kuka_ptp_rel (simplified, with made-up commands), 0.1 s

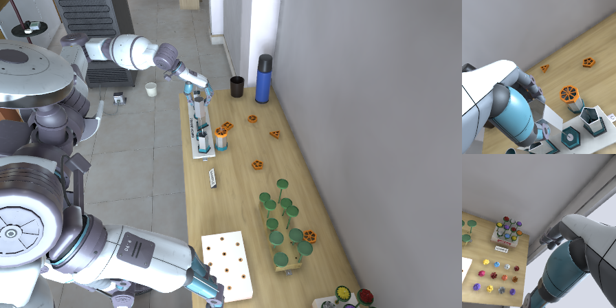R joints 120 90 -43 121 -87 113 -137, 405 -499 1447, 0 0 -100, 96 -27 0, 119, tips 21 -14 152, 30 130 154, 6 130 155. L joints 135 103 -112 134 67 -63 36, 499 464 1082, 1 -1 -100, -100 0 -1, 38, tips 21 -29 153, 34 -88 154, 9 -88 154. Torso joints 499. Base. Camera 473 -688 1931, 10 68 -72, 99 -15 0

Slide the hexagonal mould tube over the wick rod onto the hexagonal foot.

R: PTP_REL {A1 0.09, A2 0.02, A3 0.09, A4 0.11, A5 0.10, A6 0.11, A7 0.09}
L: PTP_REL {A1 -0.06, A2 0.15, A3 0.04, A4 0.04, A5 -0.08, A6 -0.03, A7 -0.20}
L: GRIP(23.3)
